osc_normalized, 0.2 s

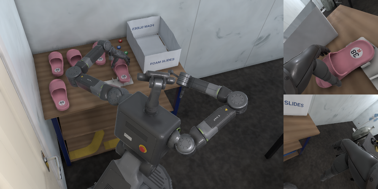R 436 16 164, 0 0 -100, 100 0 0, 96, tips 15 -12 123, 21 106 124, 4 106 125, -13 107 122, -28 104 102. L 400 537 50, 0 0 -100, -85 52 0, 96, tips 16 13 123, 21 -106 124, 4 -106 125, -13 -106 121, -27 -101 104. Base. Camera -635 -449 1487, 51 38 -78, 65 -76 5

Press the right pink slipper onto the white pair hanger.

[0.000, 0.000, 0.000, 0.000, 0.000, 0.000, -1.00, 0.000, 0.000, 0.000, 0.000, 0.000, 0.000, 0.000, 0.000, 0.000, 0.000, 0.000, 0.000, 0.000, 0.000, 0.000, -0.040, -0.062, 0.025, 0.011, 0.008, 0.013, -1.00, 0.000, 0.000, 0.000, 0.000, 0.000, 0.000, 0.000, 0.000, 0.000, 0.000, 0.000, 0.000, 0.000, 0.000, 0.000, 0.000, 0.000, 0.000]
